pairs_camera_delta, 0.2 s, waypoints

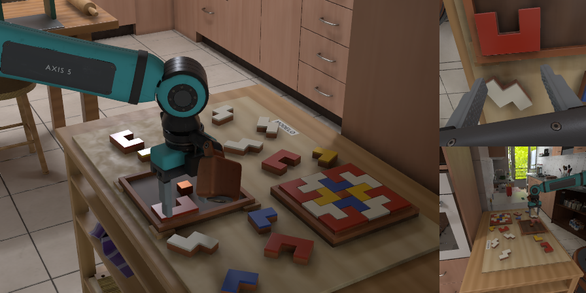R -61 100 1157, 0 88 47, 80 -28 53, 67. Camera 704, 0 -88 -47

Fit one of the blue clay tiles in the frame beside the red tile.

position x=+35 y=+32 z=-60 rotation rx=+0.0 ry=-13.8 rz=-7.5
